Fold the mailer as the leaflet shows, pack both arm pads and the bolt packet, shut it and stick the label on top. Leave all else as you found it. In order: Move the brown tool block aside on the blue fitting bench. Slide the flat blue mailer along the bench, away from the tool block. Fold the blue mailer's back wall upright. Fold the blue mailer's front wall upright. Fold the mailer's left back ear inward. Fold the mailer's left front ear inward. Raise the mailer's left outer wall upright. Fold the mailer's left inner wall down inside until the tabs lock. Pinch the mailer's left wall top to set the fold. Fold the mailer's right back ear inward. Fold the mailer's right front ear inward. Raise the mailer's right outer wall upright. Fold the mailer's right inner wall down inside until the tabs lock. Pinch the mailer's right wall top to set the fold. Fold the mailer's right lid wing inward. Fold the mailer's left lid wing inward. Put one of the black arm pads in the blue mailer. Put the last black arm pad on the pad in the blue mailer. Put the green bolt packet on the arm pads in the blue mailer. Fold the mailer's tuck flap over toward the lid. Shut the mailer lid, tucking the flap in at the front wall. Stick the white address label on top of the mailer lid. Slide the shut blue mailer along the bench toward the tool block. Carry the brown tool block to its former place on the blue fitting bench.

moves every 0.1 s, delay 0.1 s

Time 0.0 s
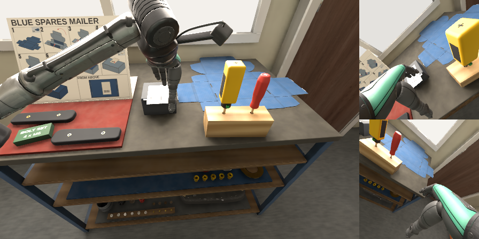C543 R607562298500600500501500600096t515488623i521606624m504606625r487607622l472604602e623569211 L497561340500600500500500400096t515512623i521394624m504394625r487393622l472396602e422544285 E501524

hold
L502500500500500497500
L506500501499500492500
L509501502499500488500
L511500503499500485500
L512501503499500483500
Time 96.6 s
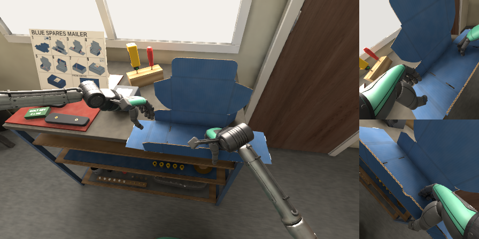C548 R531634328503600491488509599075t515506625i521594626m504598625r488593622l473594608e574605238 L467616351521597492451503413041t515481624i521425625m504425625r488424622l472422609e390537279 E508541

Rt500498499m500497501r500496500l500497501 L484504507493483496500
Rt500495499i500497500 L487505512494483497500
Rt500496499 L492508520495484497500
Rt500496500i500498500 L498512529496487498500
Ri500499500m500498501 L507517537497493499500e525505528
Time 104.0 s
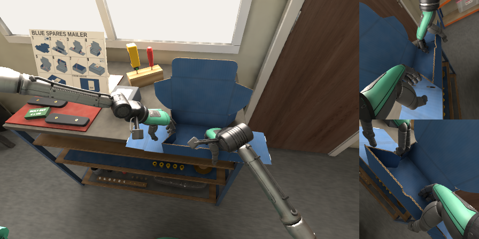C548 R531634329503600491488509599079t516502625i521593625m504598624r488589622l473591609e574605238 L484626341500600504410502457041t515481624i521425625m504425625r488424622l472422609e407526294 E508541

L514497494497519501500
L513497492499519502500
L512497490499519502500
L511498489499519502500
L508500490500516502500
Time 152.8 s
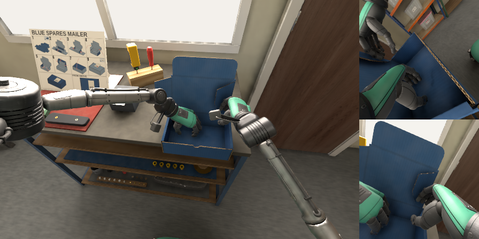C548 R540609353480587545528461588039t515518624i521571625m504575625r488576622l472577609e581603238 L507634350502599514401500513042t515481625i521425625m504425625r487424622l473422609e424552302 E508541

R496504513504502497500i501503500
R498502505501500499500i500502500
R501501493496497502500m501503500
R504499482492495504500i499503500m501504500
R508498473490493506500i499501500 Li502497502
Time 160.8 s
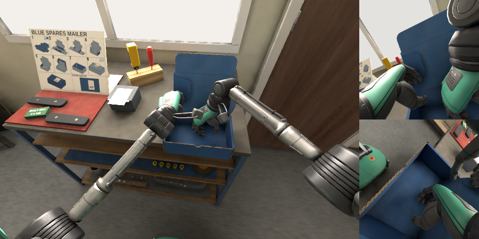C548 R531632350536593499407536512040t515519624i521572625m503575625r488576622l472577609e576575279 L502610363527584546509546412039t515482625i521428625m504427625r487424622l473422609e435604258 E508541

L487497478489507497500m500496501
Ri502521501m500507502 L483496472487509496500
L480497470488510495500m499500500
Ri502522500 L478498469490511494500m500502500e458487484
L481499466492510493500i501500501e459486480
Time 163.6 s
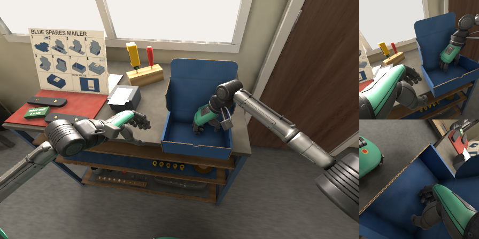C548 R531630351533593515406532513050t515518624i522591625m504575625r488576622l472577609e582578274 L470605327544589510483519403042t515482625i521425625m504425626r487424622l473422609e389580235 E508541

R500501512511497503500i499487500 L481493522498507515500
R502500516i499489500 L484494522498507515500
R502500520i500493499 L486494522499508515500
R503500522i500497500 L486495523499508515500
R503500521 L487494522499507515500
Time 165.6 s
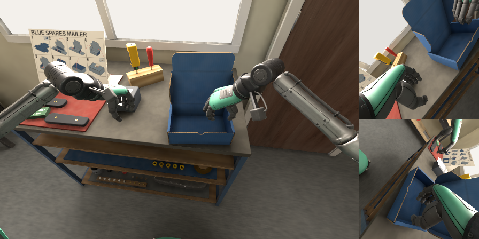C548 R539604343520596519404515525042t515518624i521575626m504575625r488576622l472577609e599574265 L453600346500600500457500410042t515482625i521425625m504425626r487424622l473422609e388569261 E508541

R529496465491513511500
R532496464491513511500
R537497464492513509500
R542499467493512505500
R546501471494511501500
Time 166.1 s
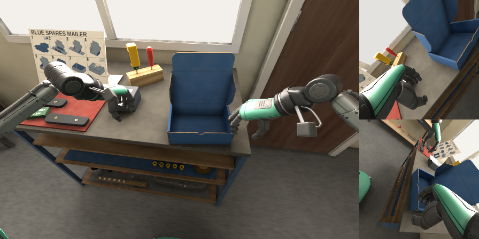C548 R554601324504600503411502545042t515518624i521575626m504575625r488576622l472577609e615573244 L453600346500600500457500410042t515482625i521425625m504425626r487424622l473422609e388569261 E508541

R548502474496510499500e526466459
R549503476497510497500e523458460
R550503476496510496500e520449462
R550502476496509497500
R548503475496509497500
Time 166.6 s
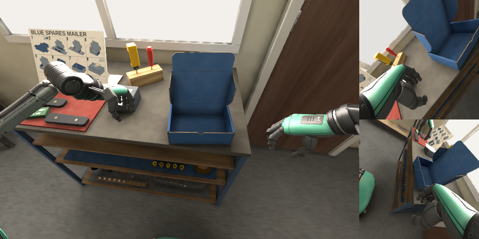C548 R579602310505600495421507561042t515518624i521575626m504575625r488576622l472577609e628554222 L453600346500600500457500410042t515482625i521425625m504425626r487424622l473422609e388569261 E508541

R548502476497509496500e499415484
R549502476497509496500
R548501478497509496500
R540501481498508497500
R529501486498506498500
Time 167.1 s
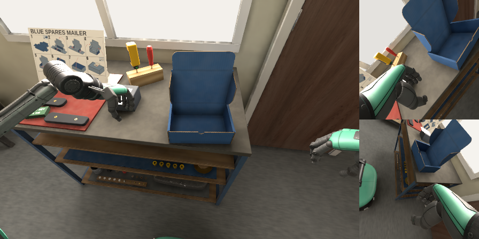C549 R604603297510599489432515572042t515518624i521575626m504575625r488576622l472577609e628517212 L453599346500600500457500410042t515482625i521425625m504425626r487424622l473422609e388569261 E508541

R515501492
hold
R500500500
hold
hold
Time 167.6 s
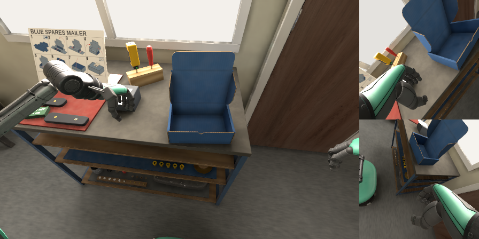C549 R611603293511599487436517575042t515518624i521575626m504575625r488576622l472577609e626514209 L453599346500600500457500410042t515482625i521425625m504425626r487424622l473422609e388569261 E508541

hold
R500499499 L500499498
R500499498
hold
hold
hold
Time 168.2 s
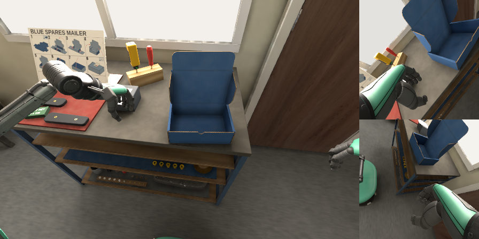C549 R611603293511599487436517575042t515518624i521575626m504575625r488576622l472577609e626513209 L453599346500600500457500410042t515482625i521425625m504425626r487424622l473422609e388569261 E508541

B502502501
B507506502
R499499501 B515513504
B524520507
B531526509
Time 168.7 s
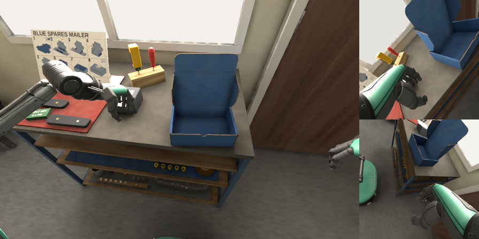C548 R611603294511599487436516575042t515518624i521575626m504575625r488576622l472577609e626513209 L452598346500600500457500410042t515482625i521425625m504425626r487424622l473422609e388569261 E508541

B537530510
B540533511
B541535512
B540534512
B538532511
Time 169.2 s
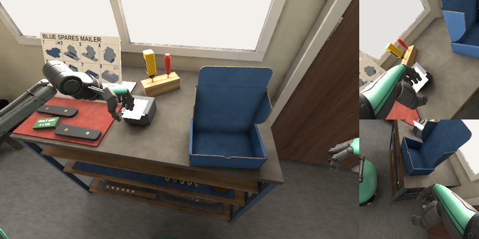C549 R611603293511599487436517575042t515518624i521575626m504575625r488576622l472577609e627513206 L453599345500600500457500410042t515482625i521425625m504425626r487424622l473422609e389569259 E508541

L500499499 B534529510
B529524508
B522518506
B514511504
hold
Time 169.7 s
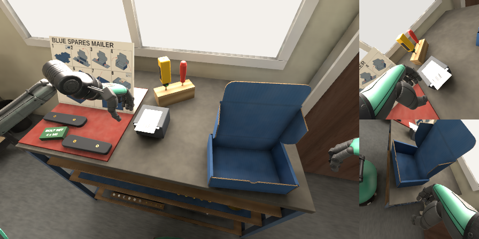C549 R612603293511598487436518575042t515518624i521575626m504575625r488576622l472577609e627513207 L453599345500600500457500410042t515482625i521425625m504425626r487424622l473422609e389569259 E508541

hold
hold
hold
R499500501
hold
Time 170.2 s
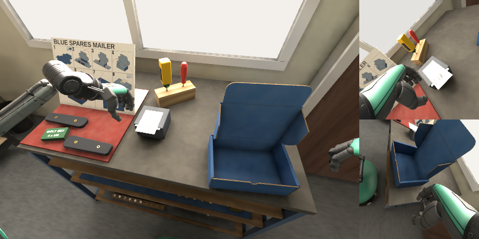C548 R611603293511599487436517575042t515518624i521575626m504575625r488576622l472577609e626513210 L453599346500600500457500410042t515482625i521425625m504425626r487424622l473422609e388569261 E508541

hold
hold
L498500498
L486504495500498500500t500506500i500494500m500494500r500494500l500494500
L472508492500495500500t500511500i500489500m500488500r500489500l500489500
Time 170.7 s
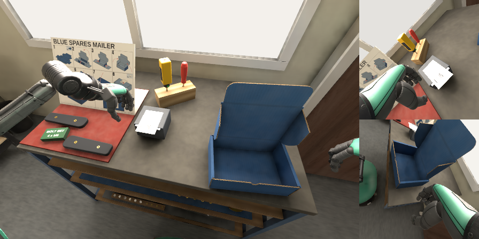C549 R611603293511599487436517575042t515518624i521575626m504575625r488576622l472577609e626513209 L452599345500600500457500410042t515482625i521425625m504425626r487424622l473422609e387569261 E508541

L467509490500494500500t500516500i500485500m500484500r500485500l500488500
L468508490500495500500t500517500i500484500m500484499r500484500l500489498
L470507490500495500500
L470508490500495500500l500494497e489478478
L468509490500495500500m500498500e498509472
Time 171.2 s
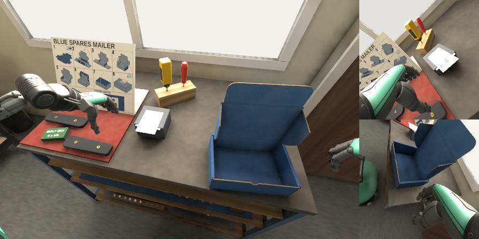C549 R611603293511599487436517575042t515518624i521575626m504575625r488576622l472577609e626513209 L436603340500600501466501406084t515503625i521404626m504404625r487404622l472405607e378555249 E508541

L464511488499495500500e504528467
L459515487499494501500
L457519486500493501500
L468525490500494501500
L484529495
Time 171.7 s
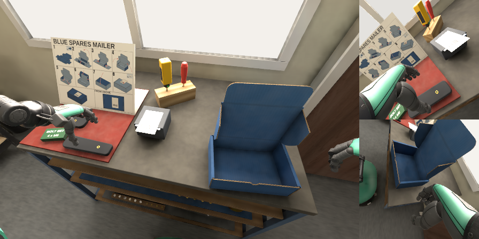C549 R611603293511599487436517575042t515518624i521575626m504575625r488576622l472577609e626513209 L417611334500600500476501403085t515504625i521403625m504403625r487403622l473406607e380565233 E508541

L496522499
L500510500
hold
hold
L497508500500498500500i500501500m500501500r500501500l499502501
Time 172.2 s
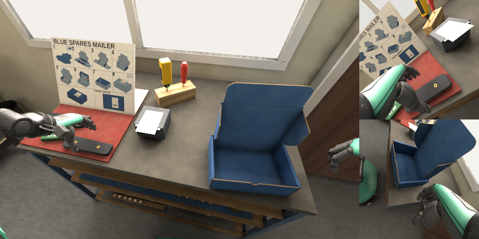C549 R611603293511599487436517575042t515518624i521575626m504575625r488576622l472577609e626513209 L414618333500600500477500403085t515504625i521403625m504403625r487403622l473406607e382568230 E508541

L494518500500496500500t500496500i500505500m500505500r500505500
L495524500500496500500
L497523500500497500500i500504500m500505500r500505500
L499521500t500497500i500503500m500503500r500503500
L499517499t500497500
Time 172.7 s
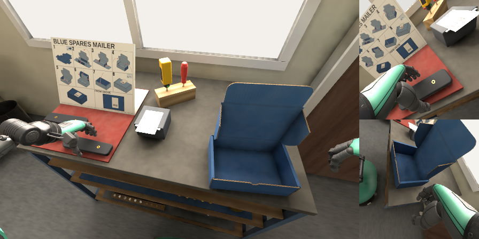C549 R611603293511599487436517575042t515518624i521575626m504575625r488576622l472577609e626513209 L413628333500600500482500402076t515500625i521409625m504409625r487408622l472408608e383570229 E508541

L500511499t500497500
Lt500490500i500506500m500503500
Lt500501500i500501500m500501500
Lt500494500i500503500m500502500
L500499500t500500499i500502500m500503500r500503500l500503501
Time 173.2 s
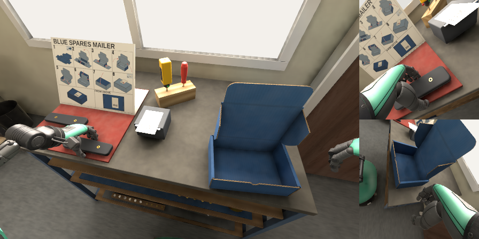C549 R611603293511599487436517575042t515518624i521575626m504575625r488576622l472577609e626513209 L412632333500600500482500402067t515494625i521413625m504411625r487410622l472408608e384572229 E508541

L500498500t500498500i500504500m500505500r500505500l500505501
L500497500t500497500i500505500m500505500r500505500
Lt500496500i500505500m500505500r500505500l500505500
Li500505500m500505500r500505500l500505500
Lt500497500i500505500m500505500r500505500l500505500
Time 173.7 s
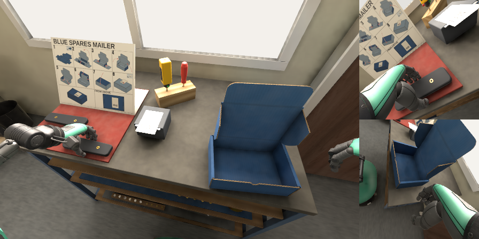C549 R611603293511599487436517575042t515518624i521575626m504575625r488576622l472577609e626513209 L412631333500600500482500402055t515489625i521419625m504418625r488416622l472415609e384571229 E508541

Lt500496500i500505500m500505500r500505500l500505500
Lt500496500i500505500m500505500r500505500l500505500
Lt500499500i500501500m499500500r500506500l500506500
Lt500490499i500504499m500501499r500501500
Lt501479497i500509499m500504499r500502500
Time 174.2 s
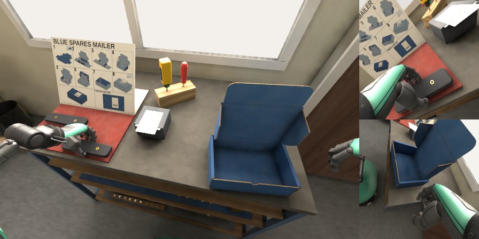C549 R611603293511599487436517575042t515518624i521575626m504575625r488576622l472577609e626513209 L412631333500600500482500402051t515488625i521424626m504422625r487422622l472424609e384571229 E508541

Lt501472495i500513498m500507499r500503499
L500498500t501474495
L500488500t501473494i500516497m500509498l500503500
L500477500t500473494
L500472500
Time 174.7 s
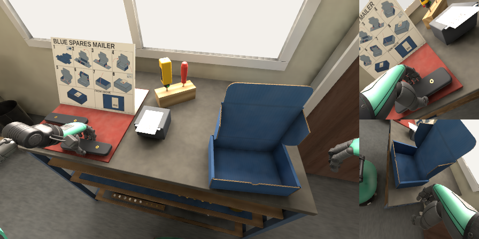C549 R611603293511599487436517575042t515518624i521575626m504575625r488576622l472577609e626513209 L412628333500600500482500402047t516485624i521424626m504422625r487421622l472426609e383571229 E508541

L500474500
L500483500
hold
hold
L500499500
L500496500
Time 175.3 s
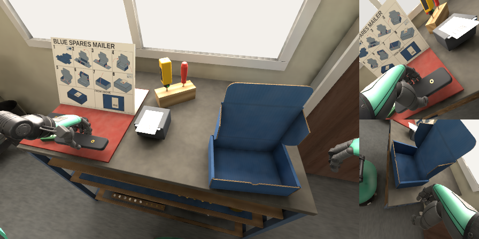C549 R611603293511599487436517575042t515518624i521575626m504575625r488576622l472577609e626513209 L412620333500600500482500402047t516485625i521424626m504422625r487422622l472428609e382569229 E508541

L501483500
L505469501e495491504
L521466505e493487514
L538473508500499500500e492483527
L547483510
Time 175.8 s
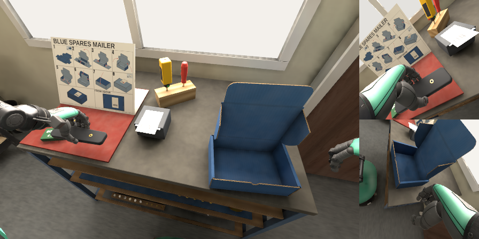C549 R611603293511599487436517575042t515518624i521575626m504575625r488576622l472577609e626513209 L414612333500600500482500402047t516485625i521424626m504422625r487422622l472428609e381566231 E508541

L549491510
L544495509500499500500t499473494r501504499e501487537
L539496507e512517529
L540496507500499499500
L546496506
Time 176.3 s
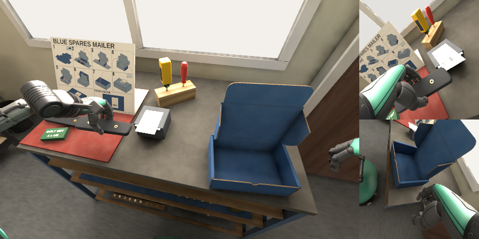C549 R611603293511599487436517575042t515518624i521575626m504575625r488576622l472577609e626513209 L438605338499600500484500401047t516485625i521424626m504422625r488421621l472428609e380560249 E508541

L553495506
L558495501
L558495495501499500500
L556496488
L554496483e534516524
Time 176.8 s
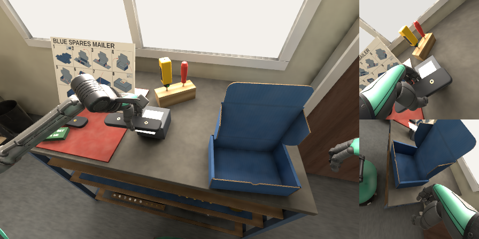C549 R611603293511599487436517575042t515518624i521575626m504575625r488576622l472577609e626513209 L462603340500600499485499401047t515485625i521424626m504422625r488421621l472428609e397579265 E508541

L552497477500499499500e533513521
L550498473e535514516
L549500469500499500500e538516513
L548499468500499500500e539514511
L547500467e541513510
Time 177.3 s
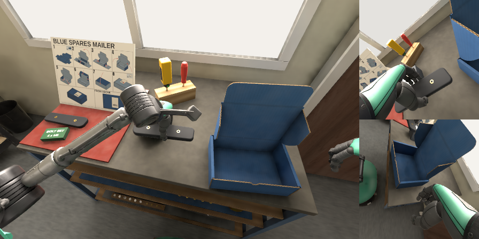C549 R611603293511599487436517575042t515518624i521575626m504575625r488576622l472577609e626513209 L492602328500600500487500401047t515485625i521424626m504422625r488421621l472428609e415588274 E508541

L547499467500499500500e543511508
L546500466e546510506
L546498467e547507504
L540499472499499500500e541505502
L531499479e532502501
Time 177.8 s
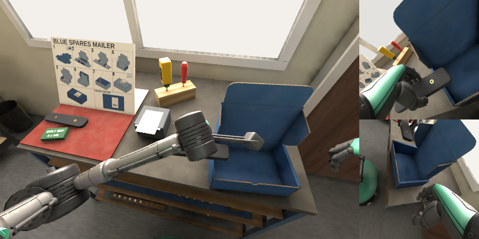C549 R611603293511599487436517575042t515518624i521575626m504575625r488576622l472577609e626513209 L516603311500600500489500401047t515485625i521424626m504422625r488421621l472428609e438593278 E508541

L525500483e525501500
L524499483500501499500e516482521
L531500485500500500500e520470532
L541503490500499500500e535476521
L551505497e545485506
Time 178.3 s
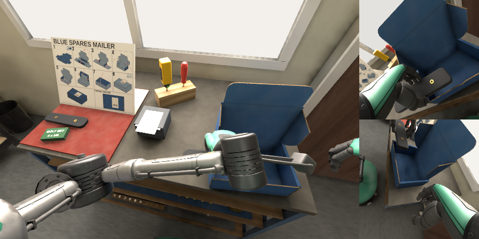C549 R611603293511599487436517575042t515518624i521575626m504575625r488576622l472577609e626513209 L532603302500600500490500401047t515485625i521424626m504422625r488421621l472428609e451588286 E508541

L554507508e543479507
L548514516e534471513
L537524520e524471514
L523534518e513476512
L510541514e504488507
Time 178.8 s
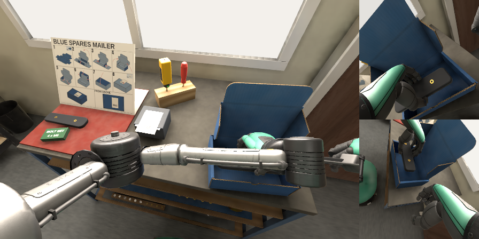C549 R611603293511599487436517575042t515518624i521575626m504575625r488576622l472577609e626513209 L556610305499600500490500400047t515485625i521424626m504422625r488421621l472428609e470576291 E508541

L501542509
L499540507
L499530505
L499520502
L499510500
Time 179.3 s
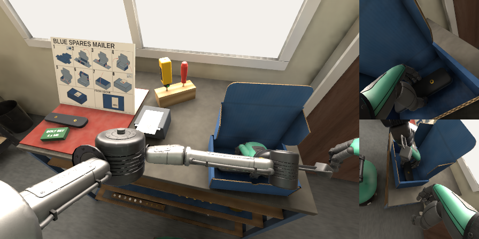C549 R611603293511599487436517575042t515518624i521575626m504575625r488576622l472577609e626513209 L559629310500600500490500400047t515485625i521424626m504422625r488421621l472428609e471576290 E508541

L500504500
L500500500500499500500
hold
Lt499475495i499515497m501509498r500503500
L500500500t499488498i500507499m500504499r500501500
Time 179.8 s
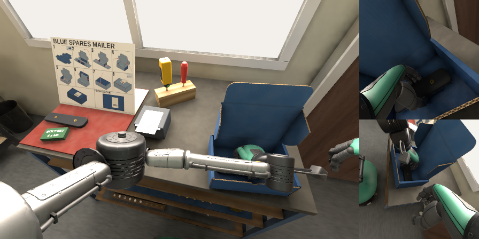C549 R611603293511599487436517575042t515518624i521575626m504575625r488576622l472577609e626513209 L559632310500600500491500400047t515485625i521424626m504422625r488421621l472428609e471577290 E508541

Lt501500500i501500500m499500500r501500500
Lt500501500i500499500m500499500r500499500l500499500
Lt500501500i500498500m500498500r500498500l500498500
Lt500501500i500498500m500497500r500497500l500497500
Lt500502500i500497500m500497500r500496500l500496500
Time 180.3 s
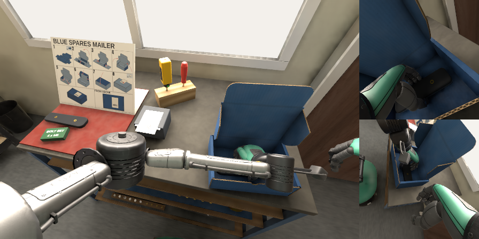C549 R611603293511599487436517575042t515518624i521575626m504575625r488576622l472577609e626513209 L559632311500600500491500400051t515488625i521422626m504421625r488420622l472427609e471577290 E508541

Lt500507500i500491500m500492500r500492500l500486500
Lt500511500i500487500m500487500r500487500l501484499
Lt500514500i500485500m500485500r500486500l501485497
Lt500509500m500491500r500491500l501492497
Lr500497500l500494498
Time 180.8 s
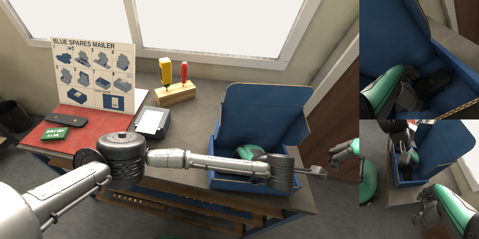C549 R611603293511599487436517575042t515518624i521575626m504575625r488576622l472577609e626513209 L559632311500600500491500400076t515499625i521408626m504407626r488406622l473409608e471577290 E508541

Ll499496499
hold
hold
L500495500
L500487500
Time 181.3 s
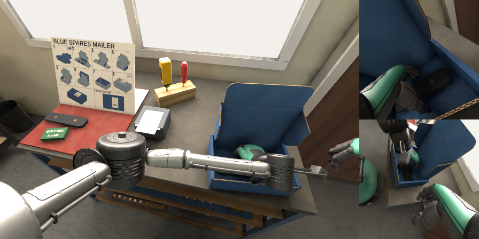C549 R611603293511599487436517575042t515518624i521575626m504575625r488576622l472577609e626513209 L559632311500600500491500400085t515503625i521403626m504403626r488403622l472403606e471577290 E508541

L499475499
L499464498
L496455496e499481513
L491450492e496467520
L479456486e487469521
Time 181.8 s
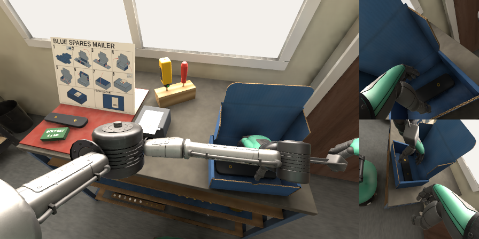C549 R611603293511599487436517575042t515518624i521575626m504575625r488576622l472577609e626513209 L558616309501600500491500400085t515503625i521403626m504403626r488403622l472403606e471573293 E508541

L464470478500500501500e475485515
L452484477e464499510
L447489481e458505506
L446493494e451507503
L446497510499501501500
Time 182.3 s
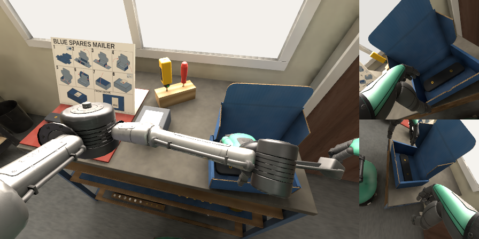C549 R611603293511599487436517575042t515518624i521575626m504575625r488576622l472577609e626513209 L538603300501600501491501400085t515503625i521403626m504403626r488403622l472403606e457566300 E508541

L447499522
L448500527499501501500
L449500528500501500500
L449500528500501500500e439485485
L449500528500501500500e442482481
